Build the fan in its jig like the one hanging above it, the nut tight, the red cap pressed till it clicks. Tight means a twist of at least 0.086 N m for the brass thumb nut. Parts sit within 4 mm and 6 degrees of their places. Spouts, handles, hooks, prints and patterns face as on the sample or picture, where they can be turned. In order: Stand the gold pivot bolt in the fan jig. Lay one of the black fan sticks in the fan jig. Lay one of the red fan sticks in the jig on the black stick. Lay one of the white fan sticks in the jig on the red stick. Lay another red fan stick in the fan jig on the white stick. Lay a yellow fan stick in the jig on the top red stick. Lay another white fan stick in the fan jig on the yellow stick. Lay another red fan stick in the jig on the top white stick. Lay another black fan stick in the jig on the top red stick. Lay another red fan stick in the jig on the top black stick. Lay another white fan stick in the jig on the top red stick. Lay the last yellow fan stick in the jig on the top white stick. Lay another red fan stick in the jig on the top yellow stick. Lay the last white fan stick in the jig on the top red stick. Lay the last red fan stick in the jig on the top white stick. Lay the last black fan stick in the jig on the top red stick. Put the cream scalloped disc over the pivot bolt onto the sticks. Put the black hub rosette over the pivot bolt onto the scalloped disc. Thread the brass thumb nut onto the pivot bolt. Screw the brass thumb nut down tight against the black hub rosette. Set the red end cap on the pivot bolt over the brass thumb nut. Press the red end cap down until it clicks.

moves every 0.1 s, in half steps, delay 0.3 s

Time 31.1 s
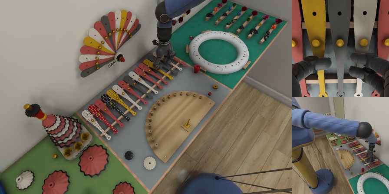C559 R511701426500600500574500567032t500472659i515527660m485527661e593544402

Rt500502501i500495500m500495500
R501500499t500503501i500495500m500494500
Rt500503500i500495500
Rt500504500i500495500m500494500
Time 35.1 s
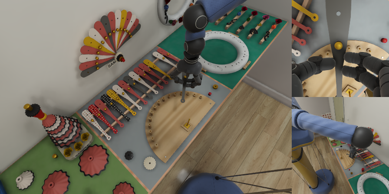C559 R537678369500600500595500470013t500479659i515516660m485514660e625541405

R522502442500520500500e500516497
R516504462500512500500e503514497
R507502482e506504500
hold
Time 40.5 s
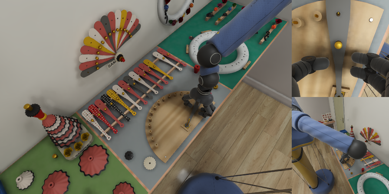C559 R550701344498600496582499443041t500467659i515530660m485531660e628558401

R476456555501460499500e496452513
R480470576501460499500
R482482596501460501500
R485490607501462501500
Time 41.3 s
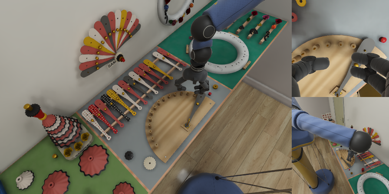C559 R543686368499600497599501487041t500468659i515530660m485531660e630543404

R488496613503462500500
R489498612503462500500
R488498613503464500500
R487496614503464500500e466486503
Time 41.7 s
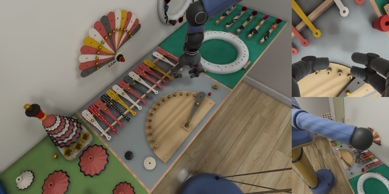C559 R540686393499600498599501515041t500468659i515530660m485531660e630538405

R484504609503462500500
R478514603503464500500
R471530590503468500500
R464544572504472501500
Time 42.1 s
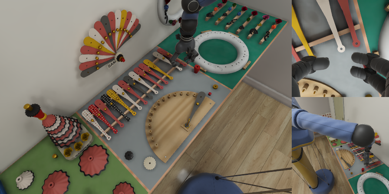C559 R538686417500600498591501541041t500468659i515530660m485531660e625535406

R466544551504478501500
R477534528503488500500
R486520511503494500500
hold
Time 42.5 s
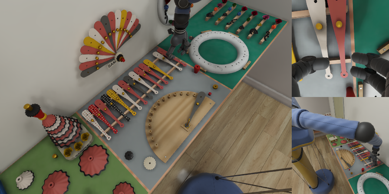C559 R532693437500600498579501562041t500468659i515530660m485531660e612538405

hold
hold
hold
hold
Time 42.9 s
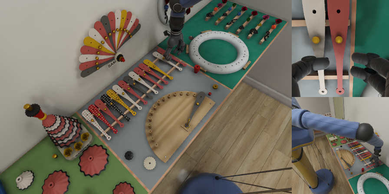C559 R529698442500600499575501566041t500468659i515530660m485531660e606542404

R494508503t500505500i500495500m500496500
R490516504t500506500m500495500
R491520503501500499500i500495500
R496514501t500503500i500495500m500495500
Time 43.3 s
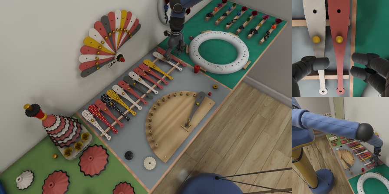C559 R529698441500600500575501566041t500468659i515530660m485531660e606542404

R497508500t500502500i500495500m500495500
Rt500502500i500495500m500495500
R501500499t500502500i500495499m500495500
Rt500503500i500495499m500495500
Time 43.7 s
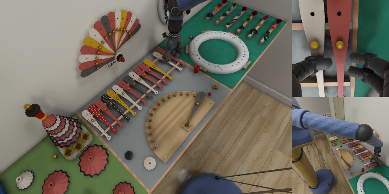C559 R527703442500600500575500566029t500473659i515525660m485526660e602545403

Rt500503500i500495500m500495500
Rt500504500i500495500m500495500
Rt500504500i500495500m500495500
Rt500499500i500500499m500495500
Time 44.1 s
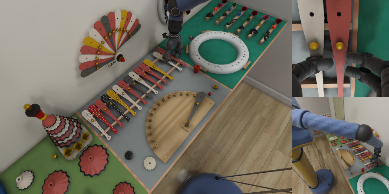C559 R527703443500600500575500566021t500476658i515519660m485520660e602545403

Ri500500499m500495500
Rt500501499i500499499m500500499
Rt500504499i500498499m500500499
hold
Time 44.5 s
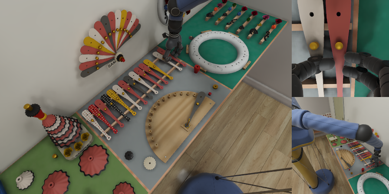C559 R527703443500600500575500566015t500478659i515516661m485515660e602545403

Ri500497500
hold
hold
R503484494i500497499m500499500
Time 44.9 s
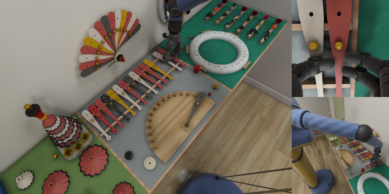C559 R527703443500600500575500566014t500479658i515516660m485514659e602545403

R507468490
R514442480500508500500
R519422468500516500500
R521408453500526500500
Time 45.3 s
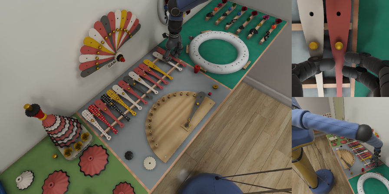C559 R527702442500600500575500566014t500479658i515516660m485514660e602545403

R522410442499534501500e558456510
R519432422499540501500
R515458404499540499500
R513480388499538499500
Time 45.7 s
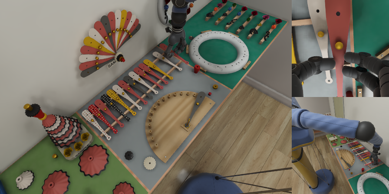C559 R531688437500600501582500558014t500479658i515516660m485514660e614536406

R511492386497538500500
R515500381497538500500
R511500383497536500500
R511500380499536499500e504516499
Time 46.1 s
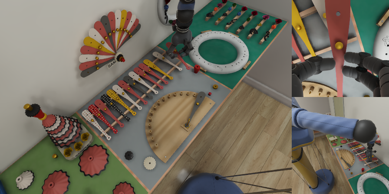C559 R534678419499600501594500533014t500479658i515516660m485514660e624532406

R511498383499536499500e499516499
R511498383500536500500e497522497
R512498384499536501500e496524496
R513498383497536500500e487524496
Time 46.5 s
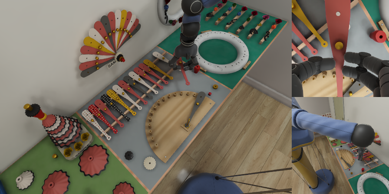C559 R536678395500600501600500506014t500479658i515516660m485514660e628535406

R512498384499536499500e480526497
R509500390500534500500e476528496
R508502402500528500500e476528496
R508504428499520499500e483522497
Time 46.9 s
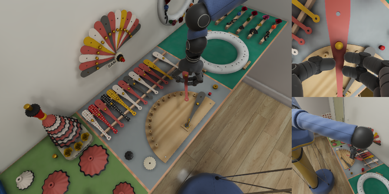C559 R538678371500600501598500480014t500479658i515516660m485514660e626539405

R506504455497510500500e492512497
R504502479e500506497
R503500492500502500500
hold
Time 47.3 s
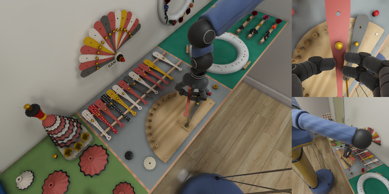C559 R540679351500600501592500461014t500479658i515516660m485514660e620545404

hold
R514496492t500502500i500496498m500498499
R527496487
R526496489
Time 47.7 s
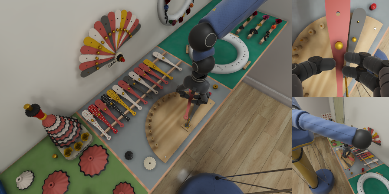C559 R541679348500600500591500458014t500479658i515516660m485514660e620546404

R514498492
R504506496
R500514497
hold
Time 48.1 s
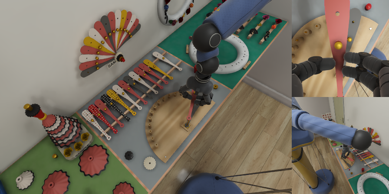C559 R545679347500600500591500458014t500479659i515516660m485514660e623546404

hold
hold
hold
R500514497
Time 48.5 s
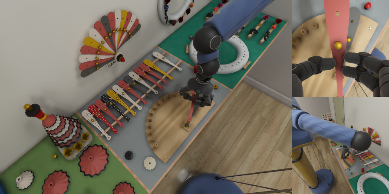C559 R545681347500600500591500459014t500479659i515515660m485514660e623547404

R499530499
R500534497
R500526497
R500512497
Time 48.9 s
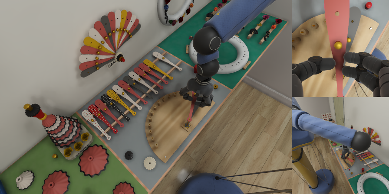C559 R545683347500600500591500459014t500479659i515515660m485514660e623548404

hold
hold
R500498497
hold
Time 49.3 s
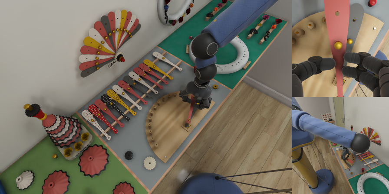C559 R545688347500600500591500459013t500479659i515515660m485514660e622551403

hold
R500508497
R501520499
R503536497499500501500
R501548496499502501500e503522494
R503544497
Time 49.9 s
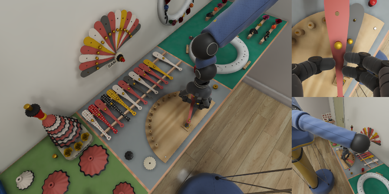C559 R545689347500600500591500459013t500479659i515515660m485514660e622552403

R500530497
R500520497499500501500
R500512497
R500506497500500500500
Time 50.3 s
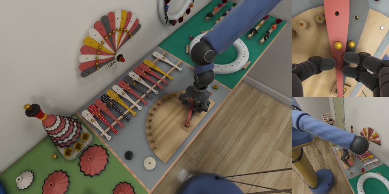C559 R545698347500600499591500458013t500479659i515515660m485514660e621556402

hold
hold
hold
Rt500501499i500499499m500499500
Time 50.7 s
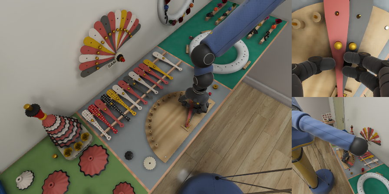C559 R545702347499600499591500458013t500479659i515515660m485514660e622558401

Rt500499500i500499500m500499500
Rt500498500i500502500m500502500
Rt500497500i500503500m500503500
Rt500496500i500505500m500505500
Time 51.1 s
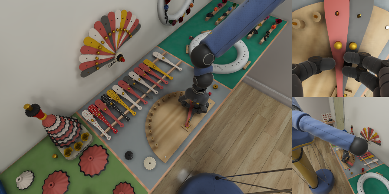C559 R545702347499600499591500458014t500479659i515515660m485514660e622558401

Rt500493500i500509500m500510500
Rt500491501i500513500m500514500
Rt500493500
Rt500497500
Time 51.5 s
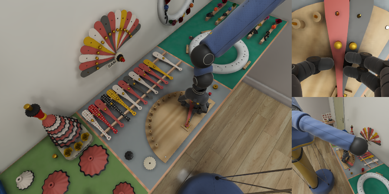C559 R545702347500600499591500458020t500475659i515519660m485517660e622558401

Rt500499499
R500490497t500500499
R500476497
R494460503500494500500
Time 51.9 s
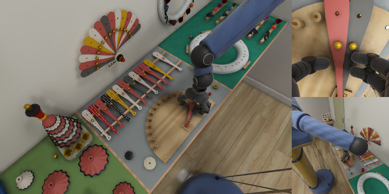C559 R545702347500600499591500458040t500468659i515530660m485530660e622558401

R486444511500482500500
R476438527500470500500
R473444544501464499500
R471460565501462499500e500454511
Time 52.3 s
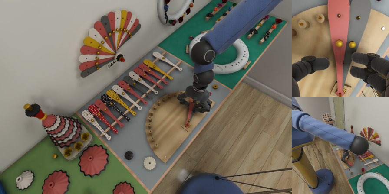C559 R545696347499600499592500461040t500468658i515531660m485530660e622556402

R474474588501460499500e507458510
R480486605500460500500e514468506
R481494609500462500500e513476504
R481496612501464501500e504474504
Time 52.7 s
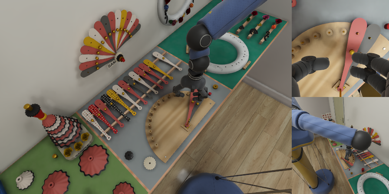C559 R539687359500600499599500486040t500468658i515531660m485530660e622547404

R481498612503464500500
R480496613503462500500
R480498610503462500500
R480498610503464500500
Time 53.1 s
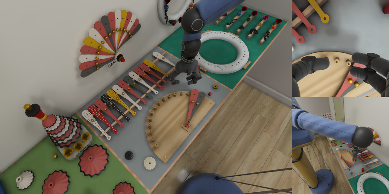C559 R535686382500600499599501513040t500468658i515531660m485530660e623540405

R481498612503464500500
R480504607500464500500
R474516602501466501500e445502498
R466530587503470500500e434514493
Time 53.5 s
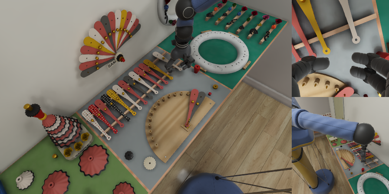C559 R531686406500600499592500540040t500468658i515531660m485530660e620537406

R461542572503474500500e424530488
R466544548503482500500
R476534527503488500500
R487520510
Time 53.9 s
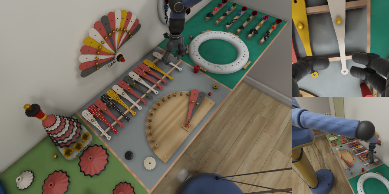C559 R525691427500600499580501560040t500468658i515531660m485530660e610537405

hold
R499498499
hold
hold
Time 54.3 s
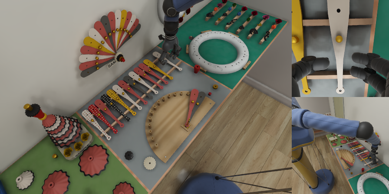C559 R521698433500600499575500566040t500468658i515531660m485530660e600542403

hold
R494506500501498501500t500505500i500496500m500496500
R491516503t500506500i500495500m500495500
R493520504i500495500
R496516501t500503500i500495500m500495500
